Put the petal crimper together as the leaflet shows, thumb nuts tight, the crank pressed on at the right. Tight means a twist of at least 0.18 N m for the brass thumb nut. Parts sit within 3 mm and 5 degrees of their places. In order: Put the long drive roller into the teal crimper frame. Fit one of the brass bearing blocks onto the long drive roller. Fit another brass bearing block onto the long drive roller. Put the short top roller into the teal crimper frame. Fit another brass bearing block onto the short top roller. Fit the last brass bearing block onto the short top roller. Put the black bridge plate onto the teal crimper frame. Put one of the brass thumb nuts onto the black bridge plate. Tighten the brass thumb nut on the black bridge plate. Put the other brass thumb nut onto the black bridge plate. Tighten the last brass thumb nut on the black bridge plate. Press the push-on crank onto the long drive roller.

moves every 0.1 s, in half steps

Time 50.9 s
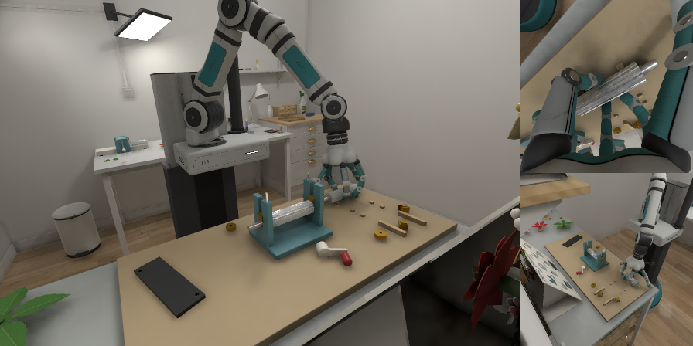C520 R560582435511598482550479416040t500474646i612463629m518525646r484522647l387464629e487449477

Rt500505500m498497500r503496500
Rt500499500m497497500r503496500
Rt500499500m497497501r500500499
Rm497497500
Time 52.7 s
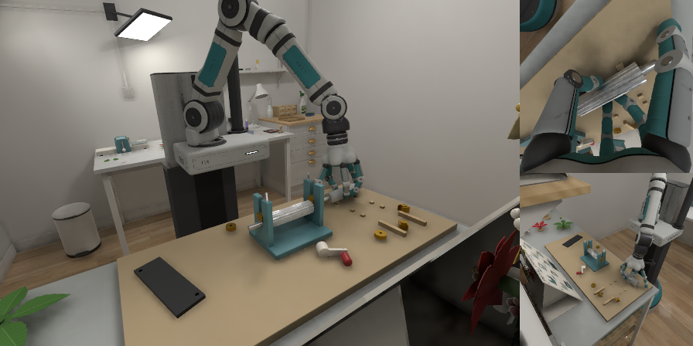C520 R560583435511598482550479416028t500477646i598468640m511519645r489519645l402468641e488449477

Ri493502504m494482491r507483491l501501501
hold
hold
Ri508498495r506483491l495498496
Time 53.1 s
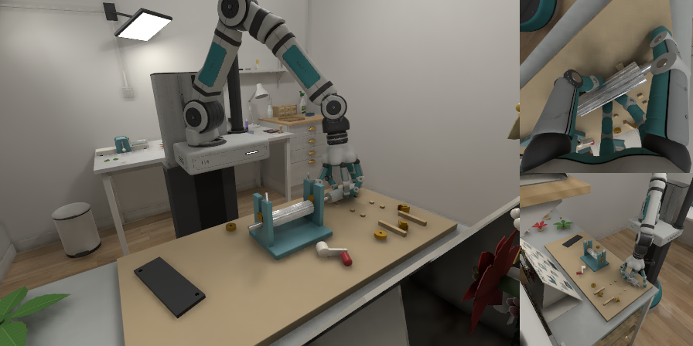C520 R560582435511598482550479416028t500477646i591470645m511518646r489519645l403469642e487449477

Ri510497494l495498497
hold
Ri509497494l496498496
Ri508497494l496498496
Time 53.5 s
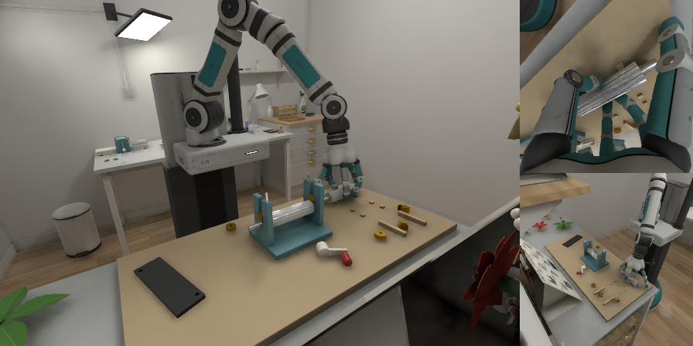C520 R560582435511598482550479416028t500477646i600468639m511518646r489518645l399467639e487449477

Ri507498494l496499496
Ri506498495l494498495
Ri506498494l493498494
hold
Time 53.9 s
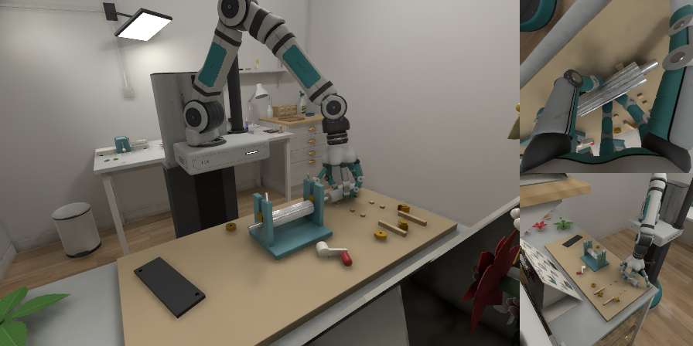C520 R560582435511598482550479416028t500477646i609465632m511518646r489518645l393465633e487449477

hold
R496486499
R496474499
R492460498499500496500
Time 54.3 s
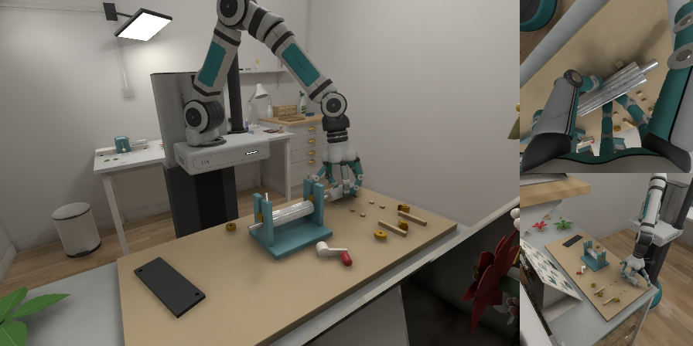C520 R560580435511598482550479416028t500477646i611464630m511518646r489518645l389464630e486448478

R487446495495500488500
R470424480488498474500
R453408465483496462500
R439402455479496463500
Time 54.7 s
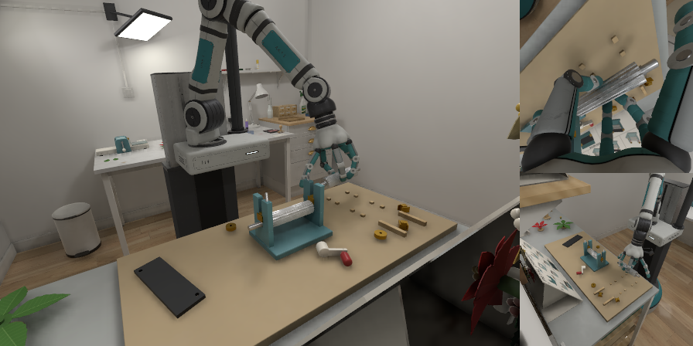C520 R556568431524594477547467418028t500477646i611464630m511518646r489518645l389464630e469441484

R435404448475496471500
R431412439476498481500
R427424429481500495500
R422444420486504507500
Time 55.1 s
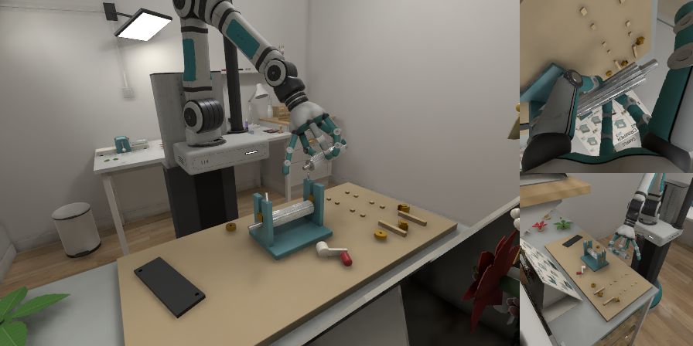C520 R541546417542582461541445428028t500477646i610464630m511518646r488518645l389464630e449438495

R417462412493506513500
R419486408498508516500
R420506411502508517500
R431526422502508515500
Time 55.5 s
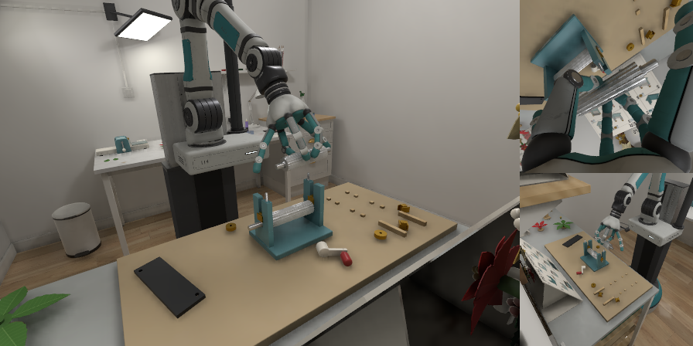C520 R523543398532585457543447427028t500477646i610464630m511518646r488518645l389464630e450438494

R445536440503508511500
R466540464504504509500
R482534481
R491522494
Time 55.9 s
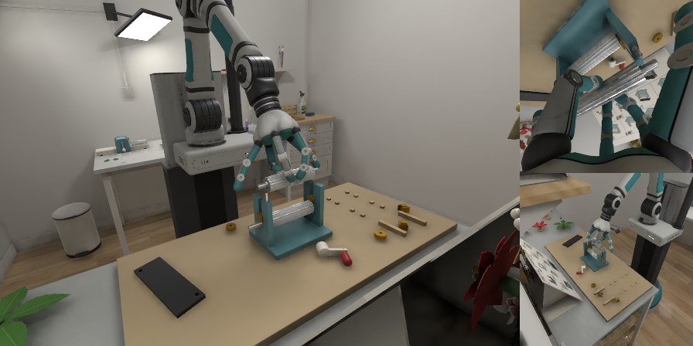C520 R515550389526587458544451425028t500477646i610464630m511518646r488518645l389464630e454439486

R494508500
R496500501
hold
R498498501
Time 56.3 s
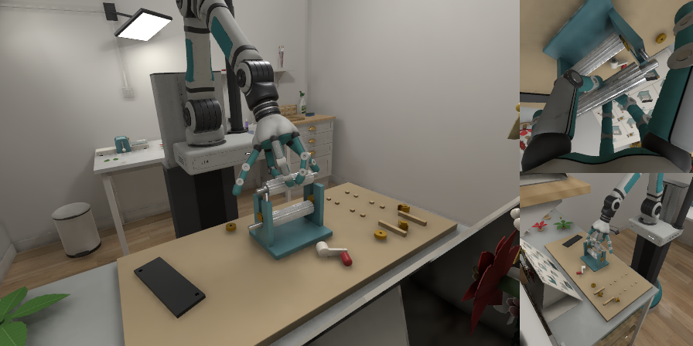C520 R515552388525587458544451425028t500477646i610464630m511518646r489518645l389464630e455439485

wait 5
R498498501
hold
R498498501
hold
hold
R498508501
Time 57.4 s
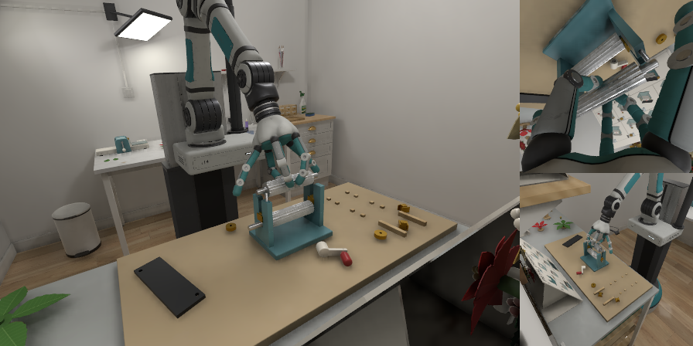C520 R515553388525587458544451425028t500477646i610464630m511518646r489518645l389464630e455439484

R498522501
R498528501
R498528499
R498530501
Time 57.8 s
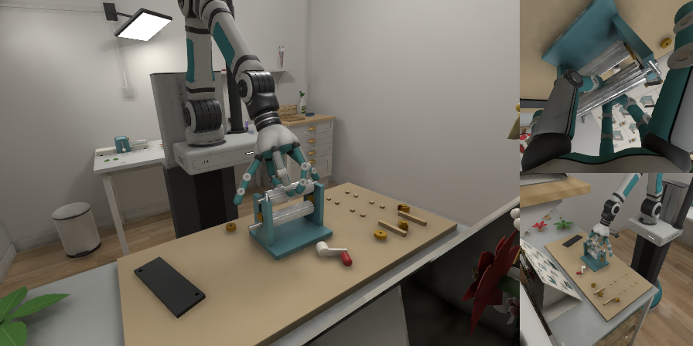C520 R515559388525587458544451425028t500477646i610464630m511518646r488518645l389464630e457440481

R498528501
R497516503
hold
hold
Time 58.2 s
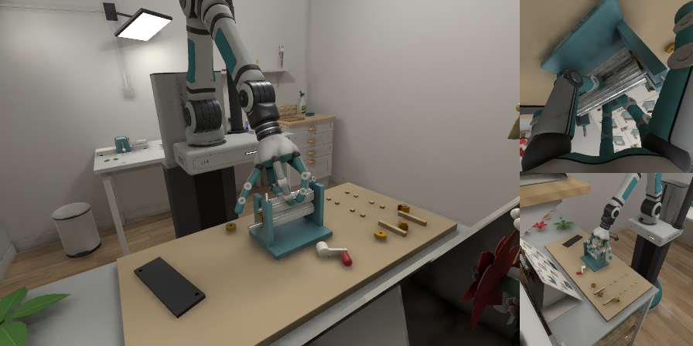C520 R515563388525587458544451425028t500477646i610464630m511518646r488518645l389464630e459440478

R498500501t500517491m495487494r505488494l499500499
R498502501t500506497i501500500m498495498r502495498l500500499
Rt500499500i500501500m501500500r499500500l500500501
Ri499500500r499500500l500500501
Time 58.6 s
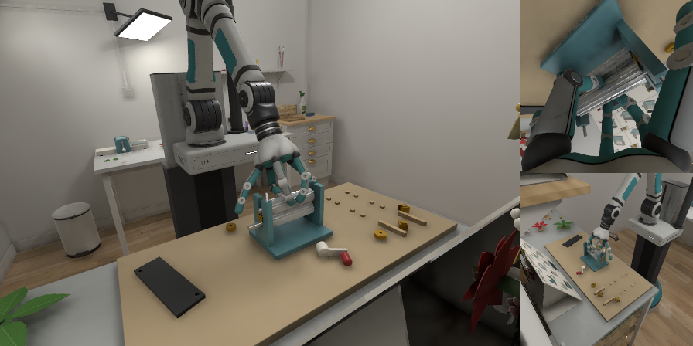C520 R515564388525587458544451425030t500476646i612464630m511519646r488519645l389464630e459440478

Rt500499500m501500500r499500500
Rm501500500r499500500l501500500
Rt500497500m502502500r498502500l499500499
R495492503t500501500i502499500m503500500r498500501
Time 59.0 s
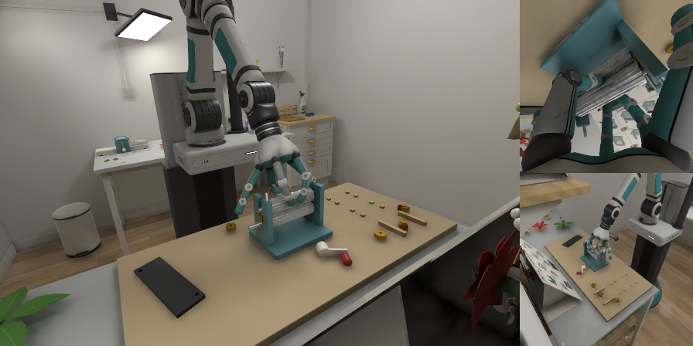C520 R515564388525587458544451425033t500474646i608465632m512521646r487521646l389464630e459440478

R495478505t500501500i505499497m502498500
R497460510499494502500t500507498i503499499m498494498r502495499l502500502
R501442519497486505500t500512494i496501503m493490495r506490495l505502505
R519430532489468510500t500500501i501500500m500501500r500499500l499500500
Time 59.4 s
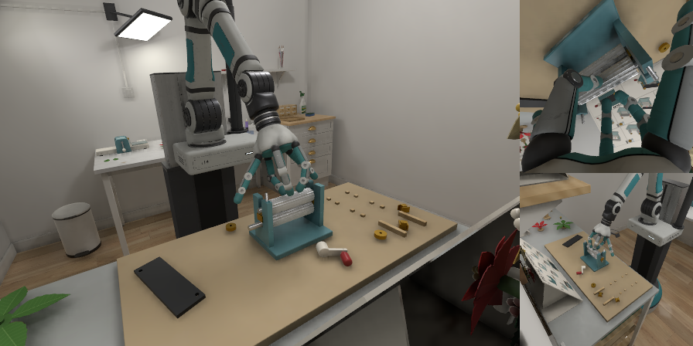C520 R515556390526587459549451428025t500480644i612463630m512516645r488517645l389464631e456439484

R542428546483444516500t500496502r498503501
R564440550478428521500m504506503
R576462543474422522500t500497501l498499498
R580486533469420523500r499501501
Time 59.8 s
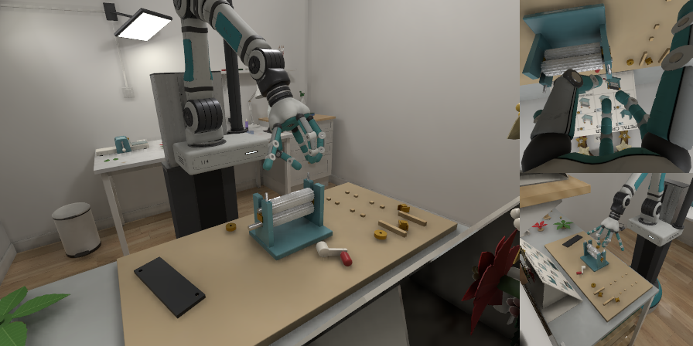C520 R528544400533585459583453469032t500476646i613464629m514520646r486520646l388464631e451438492

R581506523469422523500
R580518517469424523500
R577526512467424524500
R576532510468424527500
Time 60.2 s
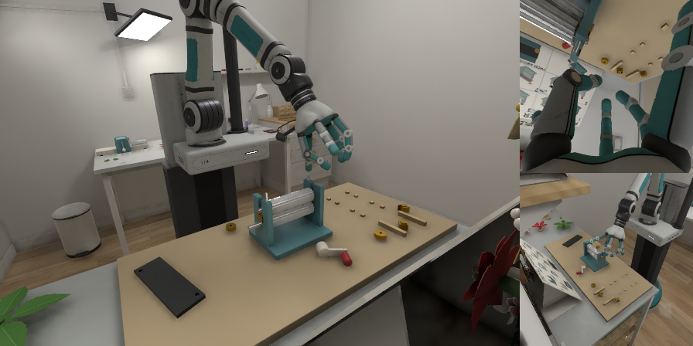C520 R546547404541582460590470532033t500476647i613464629m514520646r485520647l387463629e458439487

R577536508470424529500
R577538508473424530500
R574540509477424533500
R574540509484426539500
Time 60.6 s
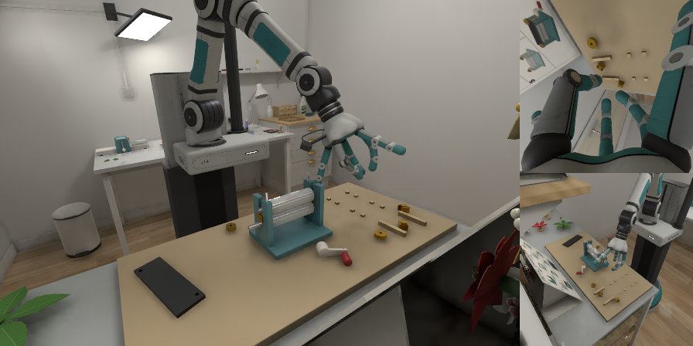C520 R564556406541585468560501580033t500476647i613464629m514520646r485520647l387463629e472443477

R578540510491426543500
R578540510499428543500
R576540511505434543500
R570538510510442542500
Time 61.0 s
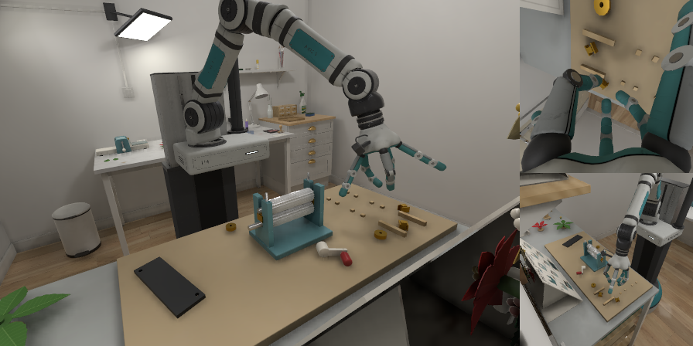C520 R581566409524596484508514599033t500476647i613464629m514520646r485520647l387463629e492455467

R560534509515452537500
R547528510515464529500
R533520509511476520500
R519514505507486512500
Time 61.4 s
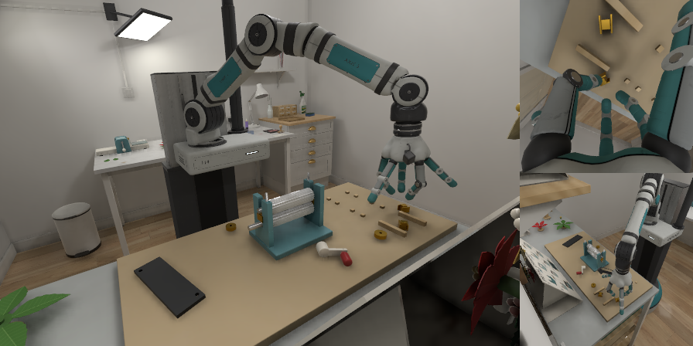C520 R591573411503600498477502597033t500476647i613464629m514520646r485520647l387463629e508472461

R508506502502494507500
R502502501501498502500
hold
hold
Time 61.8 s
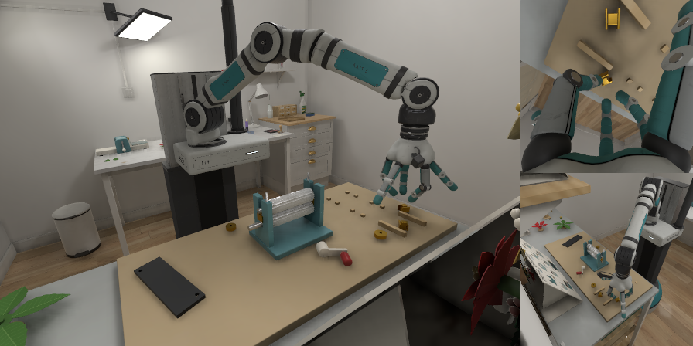C520 R593574411499600500474499597033t500476647i613464629m514520646r485520647l387463629e510475460

R498496501
hold
hold
R498518499
R499536498
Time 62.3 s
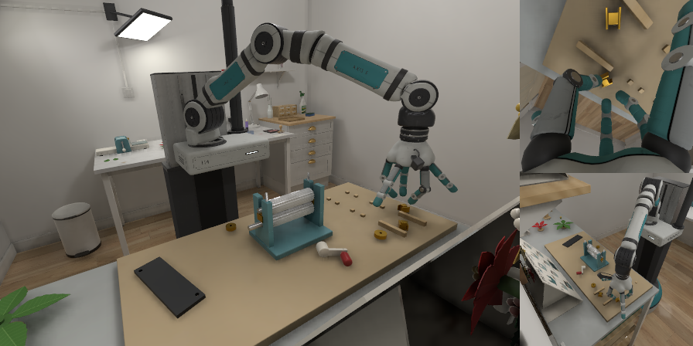C520 R593577411500600500474500597033t500476647i613464629m514520646r485520647l387463629e511476459

R496538499500502500500
R496526501
R498512501
hold
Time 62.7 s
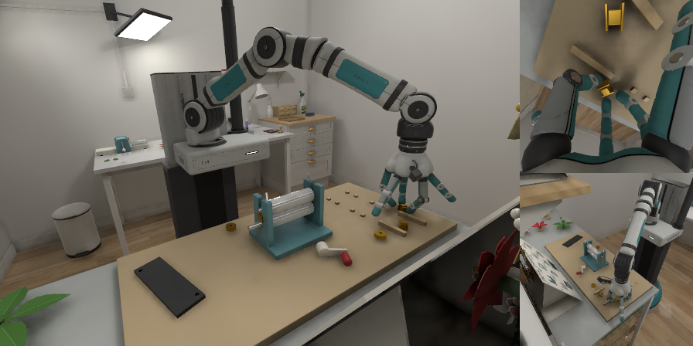C520 R593582411500600500475500597033t500476647i613464629m514520646r485520647l387463629e512478458

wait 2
R498500501t500503500m499497500r502497500
Rt500505500m498496500r503496500
R496500499r503496500
Rt500505500m497496500r503495500
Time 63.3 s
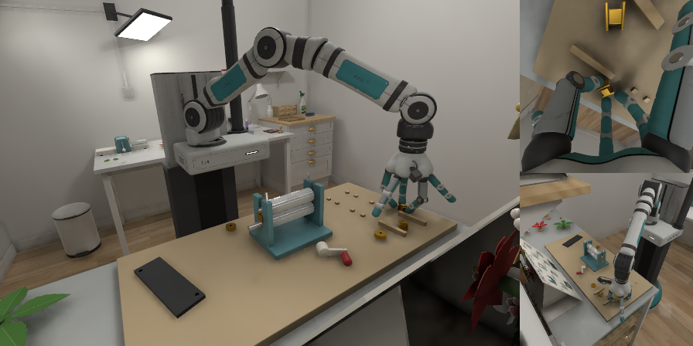C520 R593583411500600500475500597026t500479647i613464629m513517646r488517647l387463629e512479458

Rt500505500m497496500r503495500
R498498501t500505500m497496500r503495500
Rt500499500m500500499r504495500
Rt500504498i499500501m498497498r503497498l501500501
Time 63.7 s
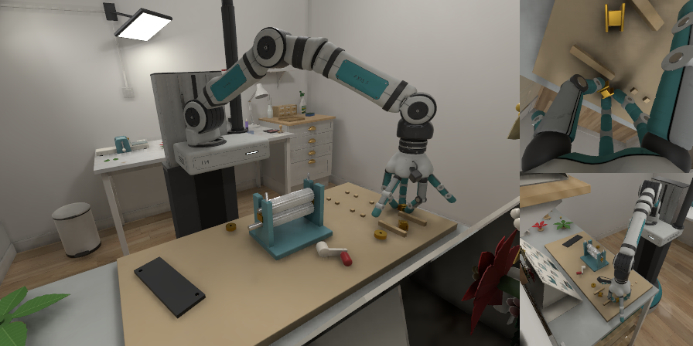C520 R593583411500600500475500597019t500482648i613464629m511515647r490513648l387463629e512479458

Rt500511494i496501504m494492495r506492494l503501503
Rt500518490i494502505m492488493r507489491l506502506
R498496501t500518489i494502505m492488493r507487491l508503507
R498488501t500518489i494502505m494488493l507502506
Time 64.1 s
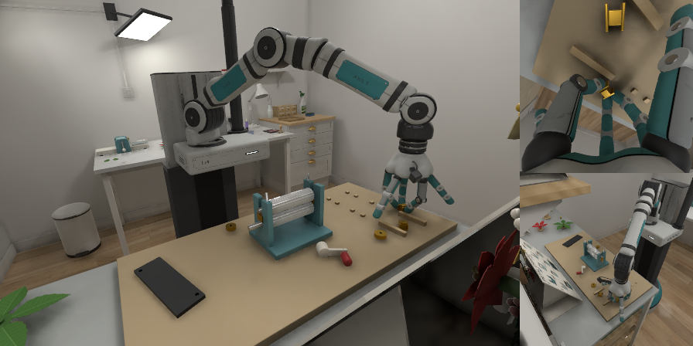C520 R593583411500600500475500597015t500483646i608465634m508513645r493513646l392465634e512479458

R496476501499500498500i494502505r506487492l506502505
R492460498496502493500i494502505m495488494r505486492l506502505
R485444494491504487500i494502504
R473432485486510476500
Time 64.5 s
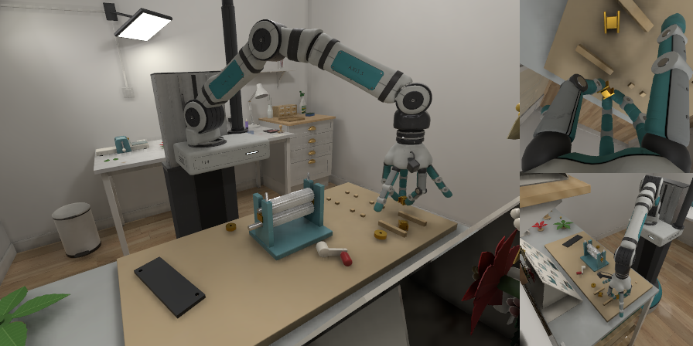C520 R592575410505600497477504597015t500483646i601467639m508513646r492513646l399467639e508472460

R460426477480516466500
R448420470478520459500i495501503m496488493r505486492
R437416465477524455500i494502503r504486492
R426418460477530455500
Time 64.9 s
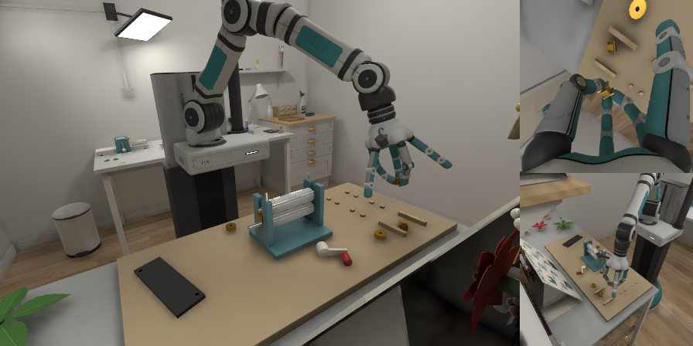C520 R584561405528594481492522597015t500483646i597468641m508513646r492513646l400467640e488452468

R412422458480534460500i496501502m497487494r504485492
R401432458486536465500i496501502
R391446457496538474500
R385460458505540483500
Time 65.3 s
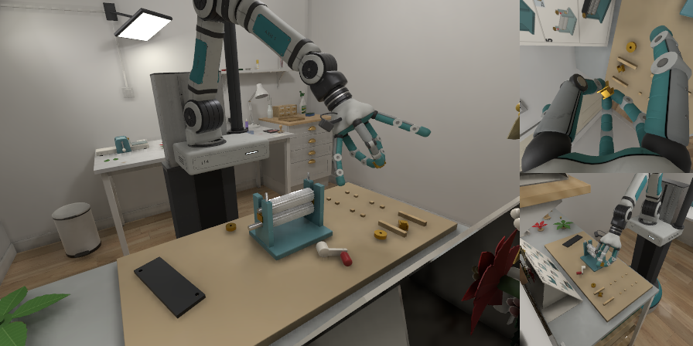C520 R562544394546579459529531591015t500483646i591470644m508513646r492512646l400468640e468442478

R380476462514542493500
R377488466522544502500m498487493r503485492
R374500467532544512500
R374508469541544519500
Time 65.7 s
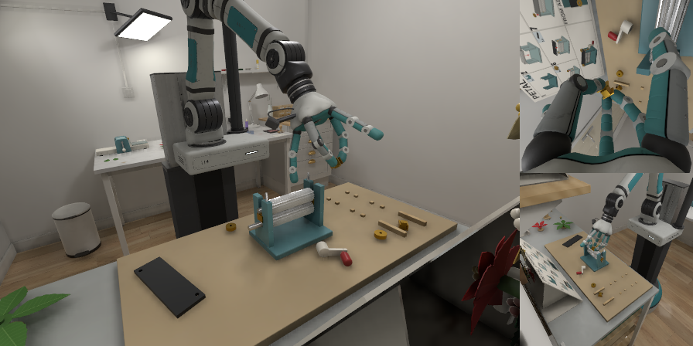C520 R535541386533585459557517580015t500483646i590471645m508513646r492512646l400468640e459439482

R378514470548542523500
R385520474549540525500m499487494r502484492
R398522478545534524500
R415520484538528522500
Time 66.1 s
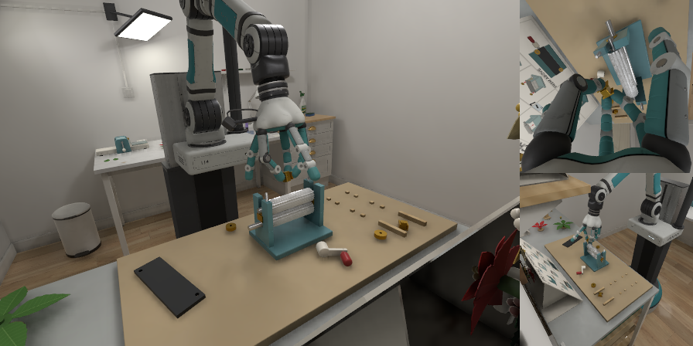C520 R510545381510598484577503564015t500483646i590471645m508513646r492512646l400468640e460442473

R437518488529520516500
R458516493520512511500
R478510496511506507500
R490504499
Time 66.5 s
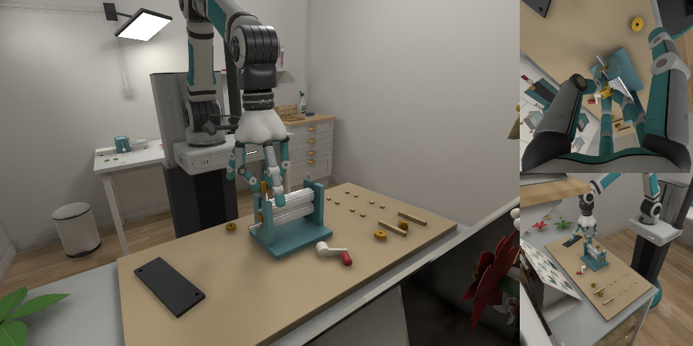C520 R500549379500600499583500555015t500483646i590471645m508513646r492512646l400468640e462445465

R496500501502502501500m500487494r501484492
R498498501
R498498501500500500500
hold
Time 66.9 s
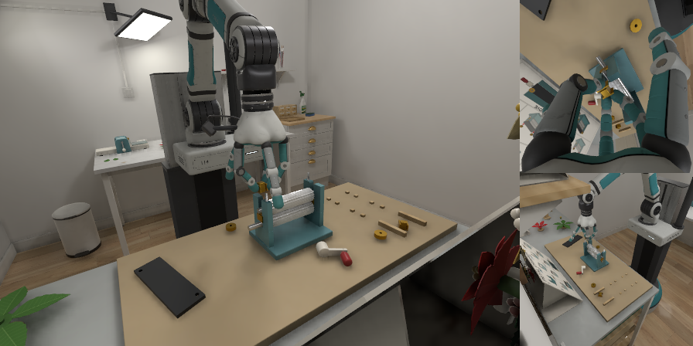C520 R500549379500600500584500555015t500483646i590471645m509512646r492512646l400468640e462445464

hold
R500506500501500502500
R500514500502502507500t500519489m501487494r500484492
R498520501502502507500
